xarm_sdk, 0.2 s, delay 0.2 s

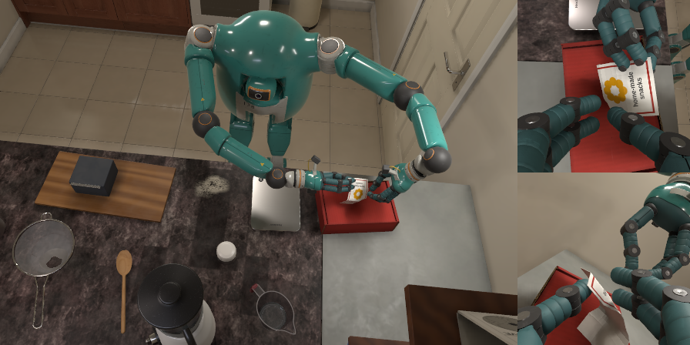R 501 312 160, -5 100 -1, 81 5 59, 17, tips 0 -19 146, 12 15 147, -12 15 147. L 543 384 185, -2 -49 -87, -100 3 1, 6, tips 0 12 145, 12 -11 146, -12 -11 147. Base. Camera 1223 34 1317, -53 -1 -85, -9 100 4
right.set_servo_cartesian([500.7, 311.8, 160.5, 90.6, -53.9, -177.4])
right.set_gripper_position(112)
right.move_thumb(0.0, -19.0, 146.4)
right.move_index(11.5, 14.6, 146.6)
right.move_middle(-11.5, 15.0, 146.6)
left.set_servo_cartesian([542.5, 383.7, 185.2, 179.3, -29.3, -91.3])
left.set_gripper_position(40)
left.move_thumb(0.0, 12.0, 145.4)
left.move_index(11.5, -10.8, 146.4)
left.move_middle(-11.5, -11.1, 146.6)
base.move(0.0, 0.0, 0.0)

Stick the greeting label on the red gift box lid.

right.set_servo_cartesian([492.8, 305.9, 163.2, 92.8, -54.6, -178.7])
right.set_gripper_position(103)
right.move_thumb(0.0, -16.9, 145.4)
right.move_index(11.5, 15.3, 147.2)
right.move_middle(-11.5, 14.6, 147.1)
left.set_servo_cartesian([542.9, 383.1, 184.1, 179.2, -29.3, -91.3])
left.set_gripper_position(44)
left.move_thumb(0.0, 12.9, 145.7)
left.move_index(11.5, -11.2, 146.5)
left.move_middle(-11.5, -11.2, 146.9)
base.move(0.0, 0.1, 0.0)
